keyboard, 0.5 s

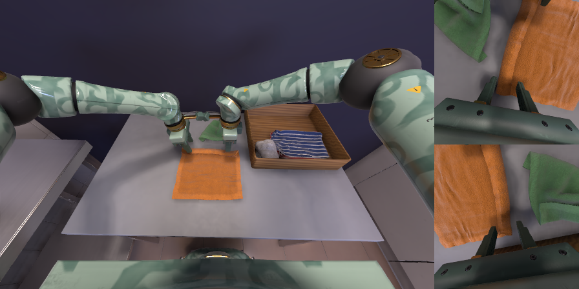R 44 468 369, 0 100 3, 0 -3 100, 42. L -115 477 370, 19 98 5, 0 5 -100, 42. Base. Head 0 52. Camera 1338, 0 79 62, 100 0 0

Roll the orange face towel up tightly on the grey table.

R> f4 k1 L> d2 f3 w3 k3
